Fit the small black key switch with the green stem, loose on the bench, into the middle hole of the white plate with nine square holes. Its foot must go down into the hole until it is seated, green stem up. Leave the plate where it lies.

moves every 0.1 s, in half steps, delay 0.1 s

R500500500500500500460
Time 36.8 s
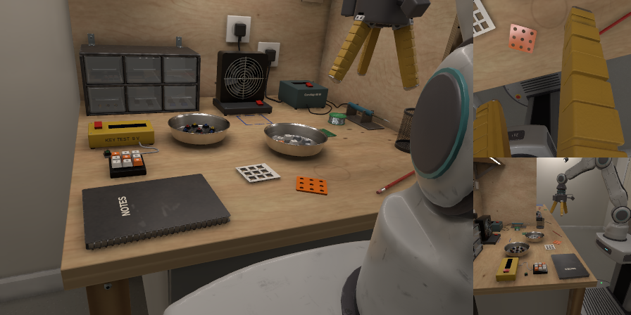C525 R556526395500600500593500536101e548438336

R481506503500496500460
R451512506502490499460
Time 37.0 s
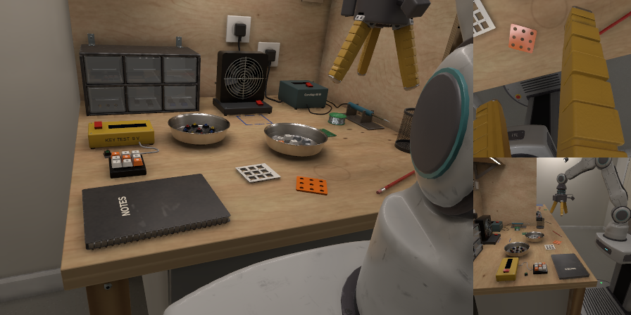C525 R556526395500600500593500536101e548438335

R425520509503484501500
R413524511504480500500
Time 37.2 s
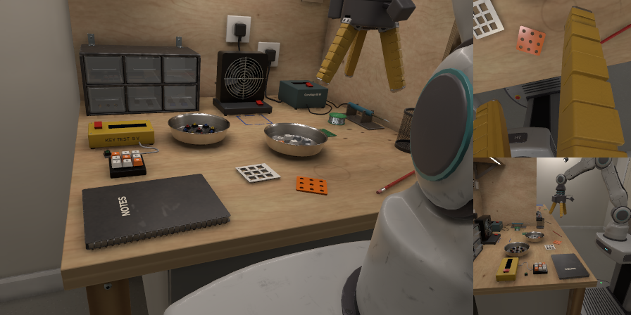C525 R549528396500600501591500540100e546438336

R406526512504480500460
R404524511503480501460
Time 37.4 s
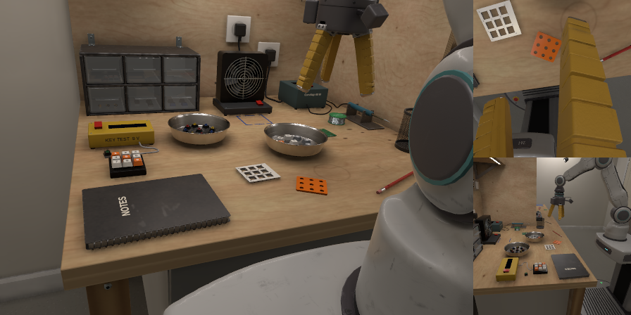C525 R539531398500600502588499548087e542439337

R404524511503478501460
R405526513505478502460
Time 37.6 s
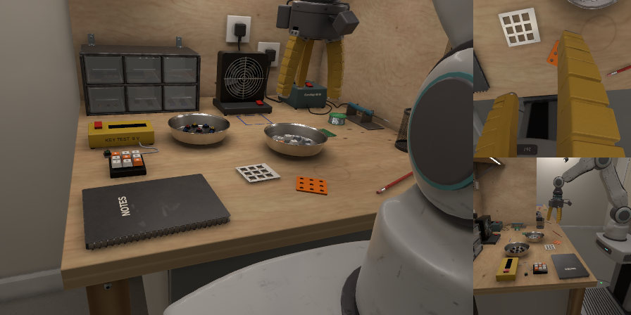C525 R528534399500600503584499554071e537440339

R404526511505480502500
R404524511504480503500
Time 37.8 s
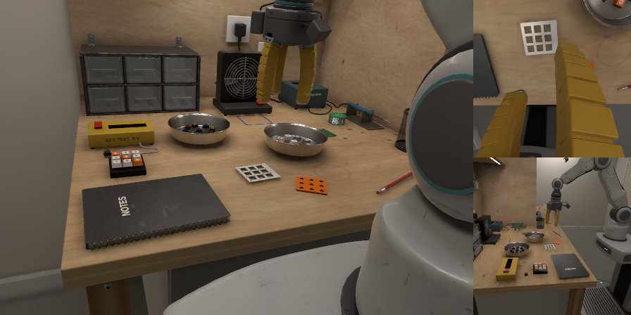C525 R517537400499600505579498561054e533442341

R404524511503480501500
R404524511504478503500
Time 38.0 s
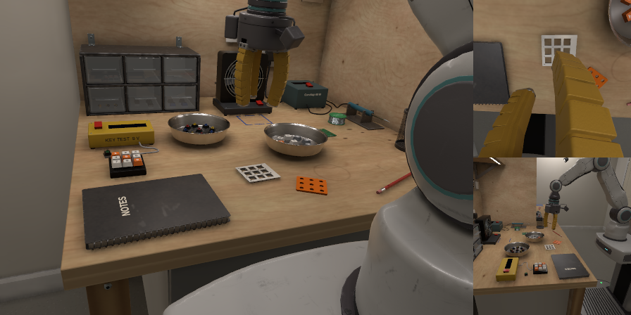C525 R507539401498600506574498567037e527444343

R404526511505478502500
R404526511504480503500
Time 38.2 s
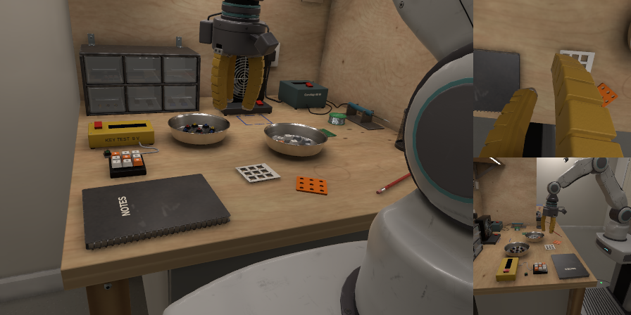C525 R496542403497600507568497573036e522447345

R404524511504480503500
R404524511504480503500
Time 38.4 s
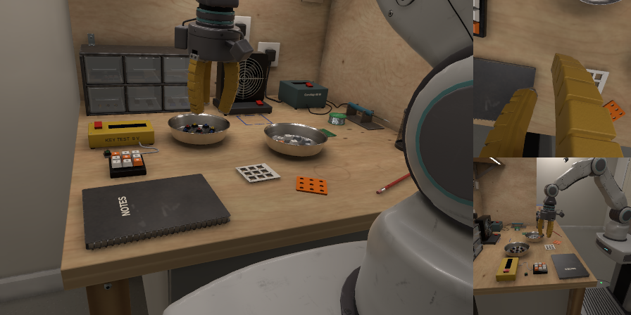C525 R485545404496600508562497578036e516451347

R404524511504478503500
R404524511505478502500
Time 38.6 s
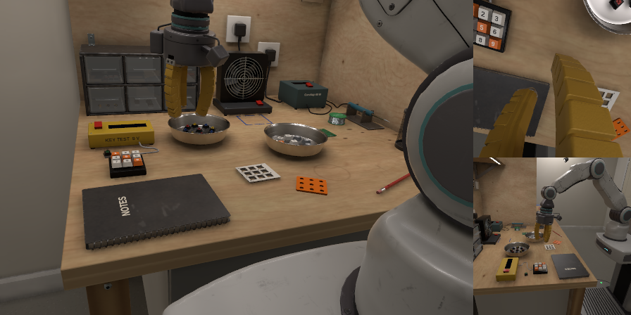C525 R474548405495600508556496583036e510456349

R405526510506480503500
R407528509505480504500
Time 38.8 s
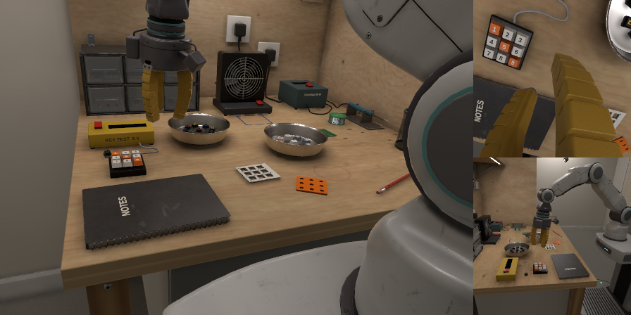C525 R464551406494599509549495587036e504461351

R410534510504480503500
R411540512504480503500
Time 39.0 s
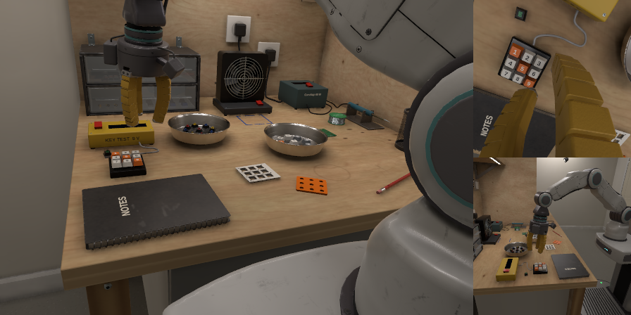C525 R453554408492599510542494591036e498468352

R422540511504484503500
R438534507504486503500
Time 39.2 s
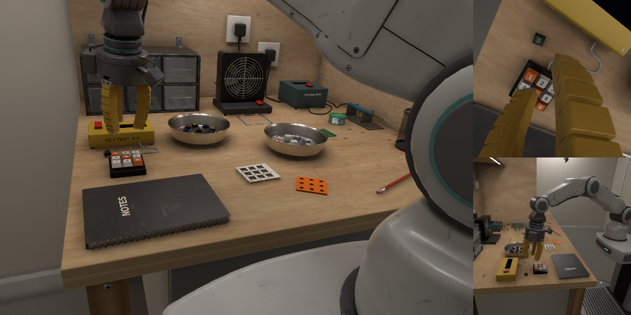C525 R443559409491599511535493593036e492477354

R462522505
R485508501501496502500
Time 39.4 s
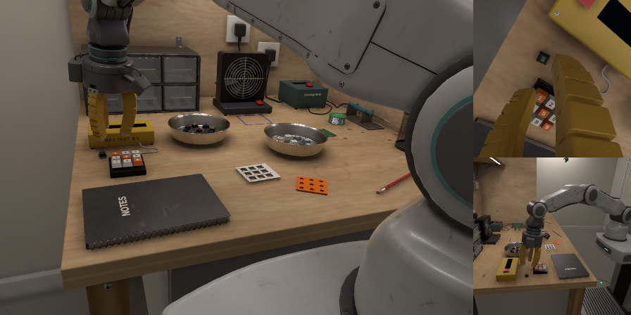C525 R437562409490599511531493595036e488485355

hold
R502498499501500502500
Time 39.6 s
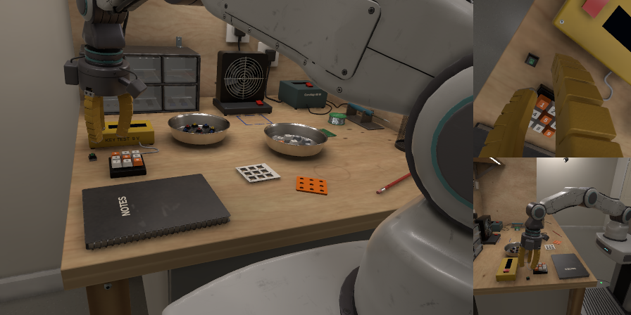C525 R436563409490599511530492595036e487489355

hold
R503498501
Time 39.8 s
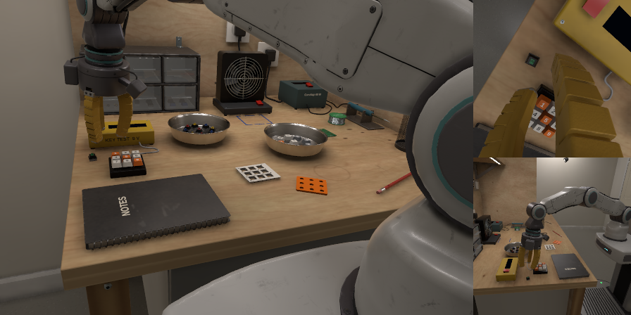C525 R436563409490599511530492595036e487488355

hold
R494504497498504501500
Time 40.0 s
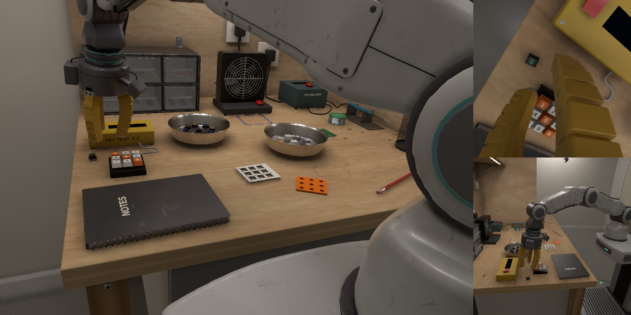C525 R436563409489599512530492595036e487488355

R483514489498508501500
R475526484497510499500
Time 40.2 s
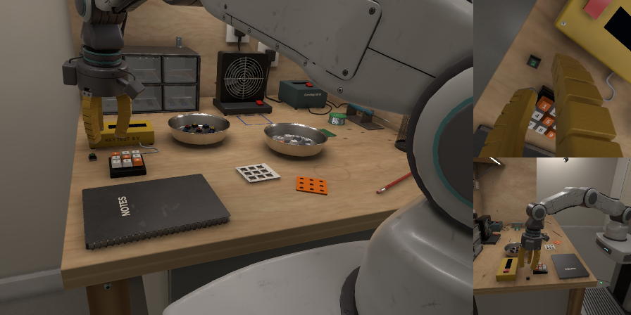C525 R435564409490599511532493594036e487489355

R476534486497510499500
R484538491498506501500
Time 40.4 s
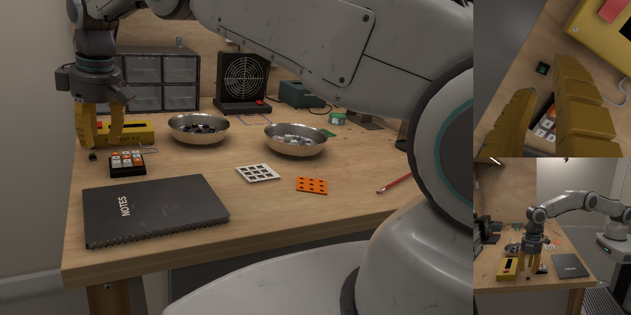C525 R432567407490599510536494593036e485493354

R491534496
R496526500500502500500
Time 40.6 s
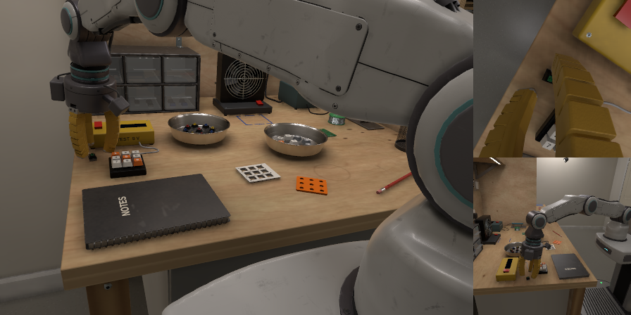C525 R430572406490599510537494593036e483497354

R496520502
R499512503
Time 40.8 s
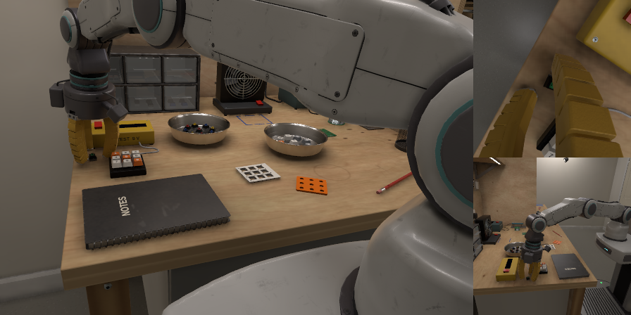C525 R430574406490599510538495592036e482500354

hold
hold
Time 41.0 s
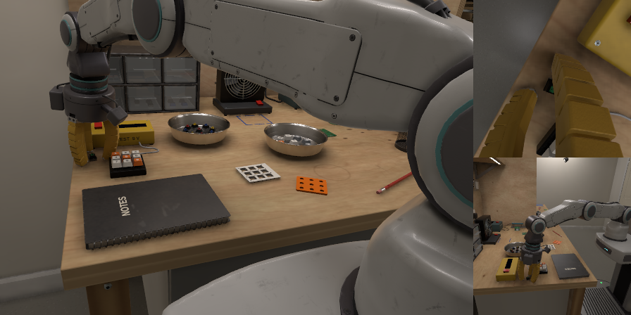C525 R430575406490599510538495592036e482503355

R502500499501506502500
R499498498499512503471
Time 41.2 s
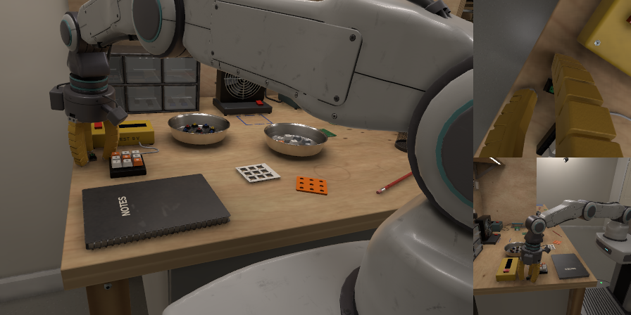C525 R430575407490599510539495592036e482503355

R499500498498514501500
R500500500498512501500
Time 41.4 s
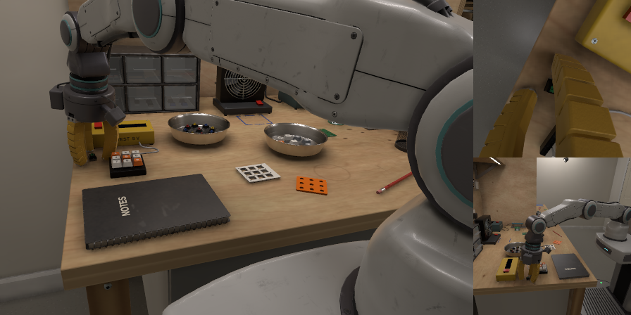C525 R429575406490599510543495590036e482502354

R502500499498508501500
hold
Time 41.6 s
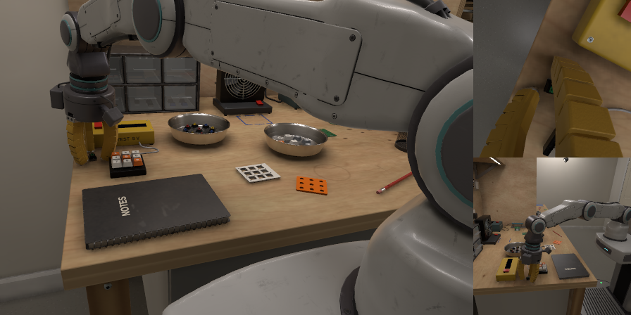C525 R429575407490599510547496588027e482503355

hold
hold
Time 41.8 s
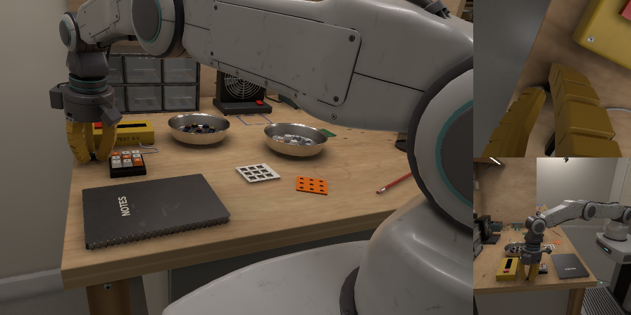C525 R429575406490599510548496588013e482503355

hold
hold
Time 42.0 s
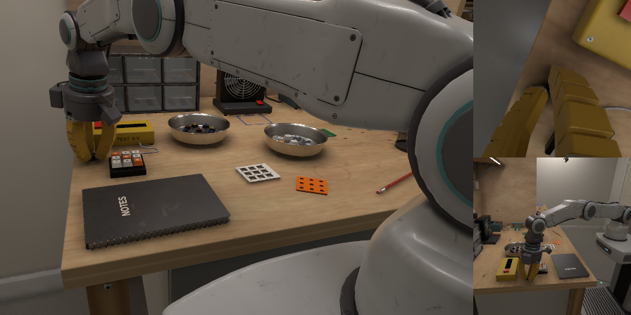C525 R429575406490599510548496588011e482503355

R502500499
R503494501500500500497
R506474499
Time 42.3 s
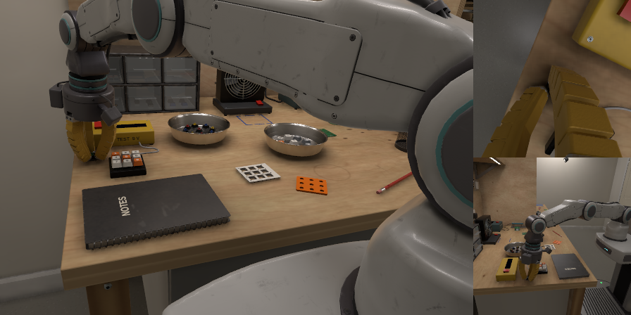C525 R429575406490599510548496588011e482503355

R515452499
R539444497499500498500
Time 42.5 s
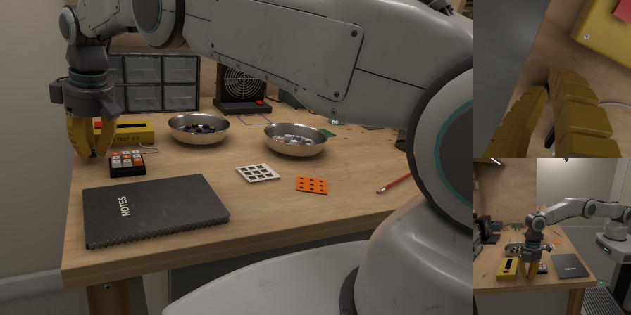C525 R430571406490599510548496588011e482500354

R563446498498502496500
R584464495498504496500
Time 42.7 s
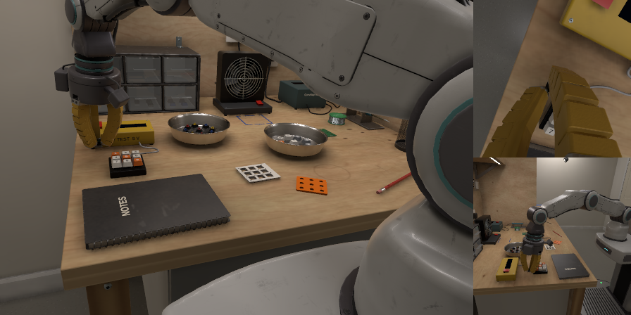C525 R435565406491599509548496588010e485492354

R601486493498504496500
R610498493495504496500
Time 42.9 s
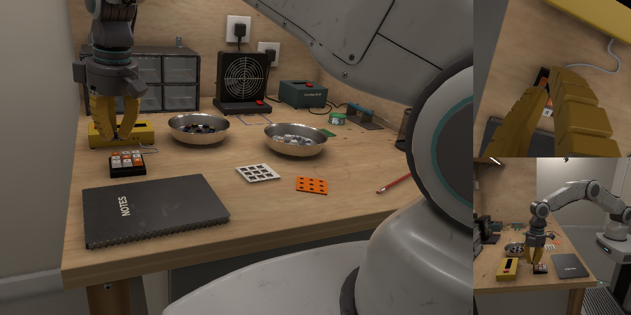C525 R445562406492599509549496587010e489480353

R610500493495504496500
R610500493495504496500
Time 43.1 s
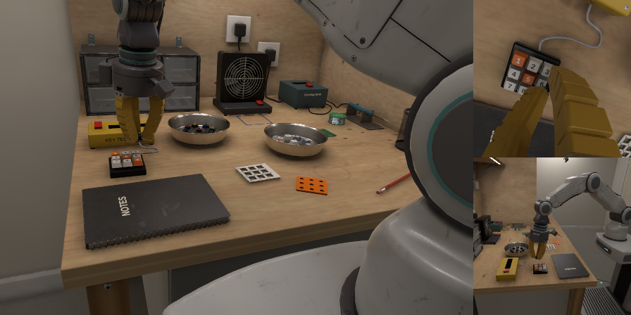C525 R457562405494599508551496586010e495472353

R610500493495504496500
R611500494495504496500
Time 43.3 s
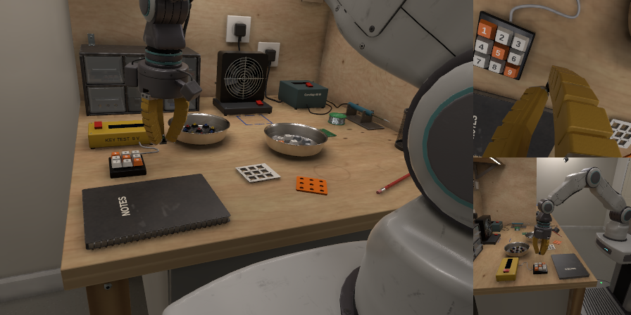C525 R469562404495600507552496585010e501466353

R611500494494504497500
R610500493494504497500
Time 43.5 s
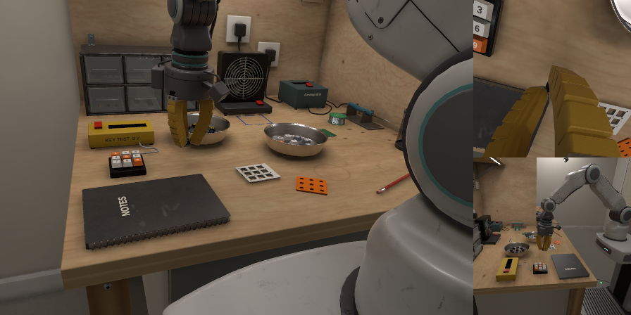C525 R481562403497600505553497585010e507462354

R608500494494504497500
R606508495495504498500
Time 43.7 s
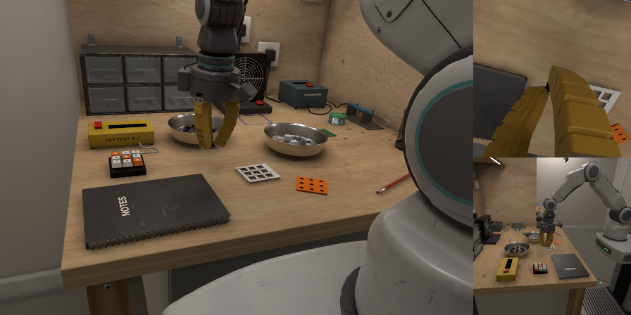C525 R493562402499600503554498584010e513459354

R601518493495504498500
R577530495
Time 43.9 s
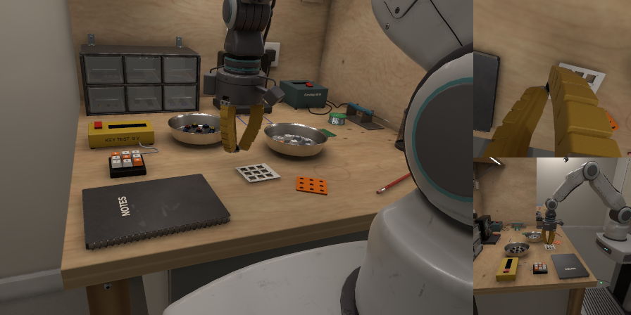C525 R504563402499600502556499583010e519457355

R546542498497502499500
R522534499
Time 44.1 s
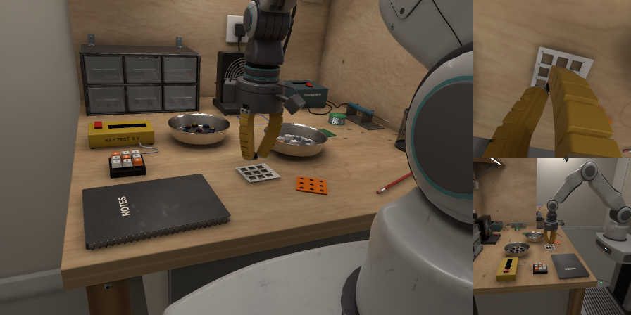C525 R512567401500600501556500583010e524457357

hold
hold
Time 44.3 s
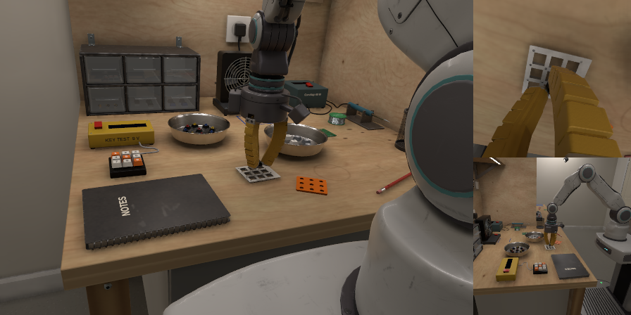C525 R513570401500600500557500582010e525459359

hold
R498506501500494500500
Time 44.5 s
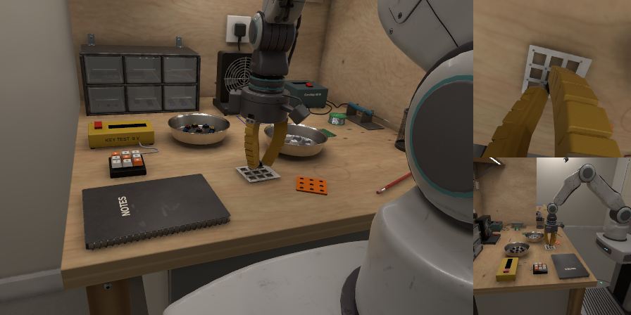C525 R513570401500600500557500582010e525459359

R498512501500488500500
R501512502500486500500
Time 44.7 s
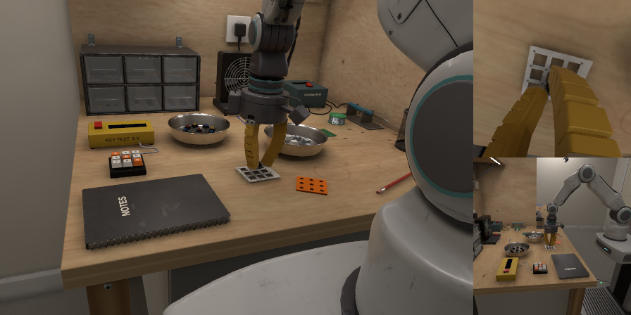C525 R513571401500600500554500584010e525460359

R501510502500488500500
R500508500
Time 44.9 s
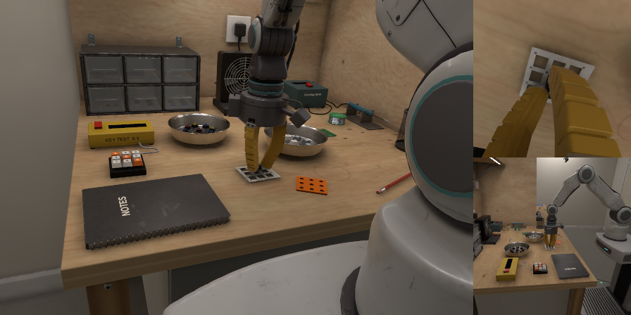C525 R513572402500600500550500587010e525461360

R500506500
hold
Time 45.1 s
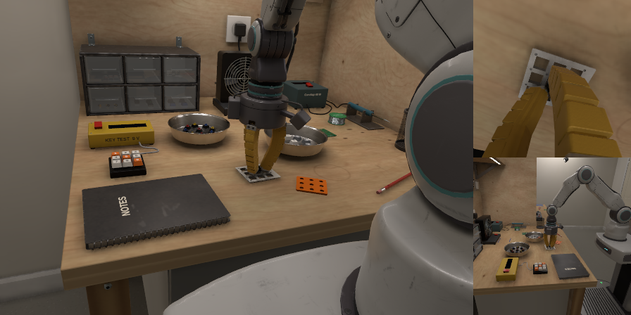C525 R513573402500600500548500588010e524461360

R499500498
hold
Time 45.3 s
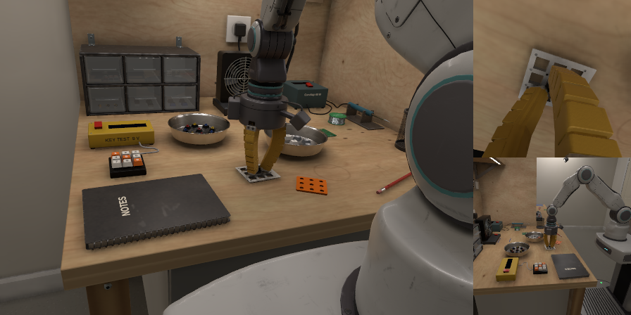C525 R513573401500600500548500587010e524461360

R497500499
R497500499
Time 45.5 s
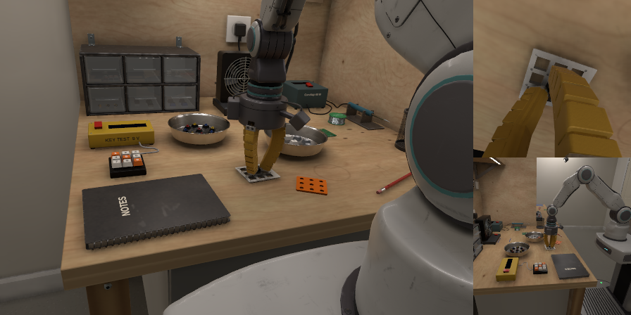C525 R513573401500600500548500587010e524461360

hold
R501500497505498502500
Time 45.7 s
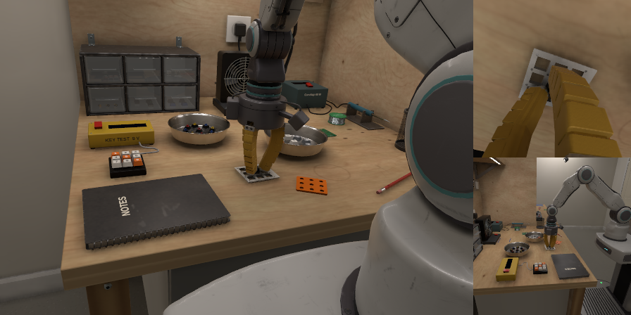C525 R512573401500600500548500587010e524461360

R501500497511496503500
R502500499508496502500
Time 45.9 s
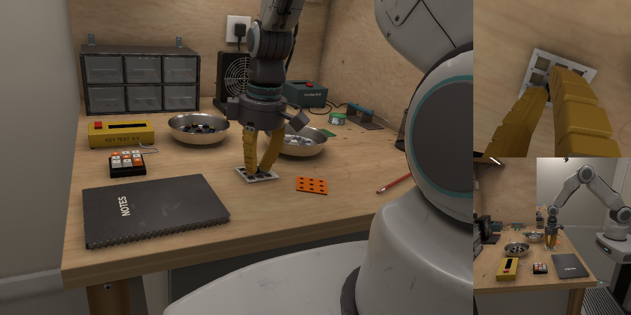C525 R512573401499600503548498588010e524461360

R504500498503496501500
R503500496500504500500
